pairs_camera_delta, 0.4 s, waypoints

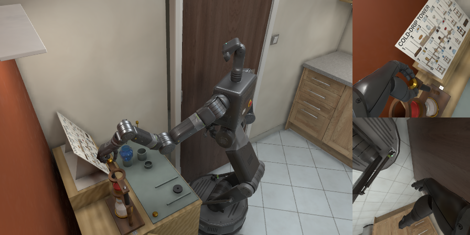R 358 155 2046, 90 39 18, -32 34 88, 96, tips 15 -12 123, 21 106 124, 4 106 125, -13 107 122, -28 104 102. L -334 211 1302, -1 80 60, 100 -4 6, 29, tips 16 -24 125, 24 -68 125, 6 -69 125, -11 -43 56, -22 -42 51. Base. Camera 2055, 0 -80 -59

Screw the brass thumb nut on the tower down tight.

R: position x=+0 y=+0 z=+0 | L: position x=+0 y=+1 z=+1 rotation rx=+0.3 ry=-44.5 rz=-33.6 grip=+1 thumb thumb_x=-1 thumb_y=-2 thumb_z=+0 index index_x=+0 index_y=+1 index_z=+0 middle middle_x=+0 middle_y=+0 middle_z=+0 ring ring_x=+1 ring_y=+2 ring_z=+7 little little_x=+0 little_y=+2 little_z=+6 | base forward=+0 left=+0 turn_left=+0.0
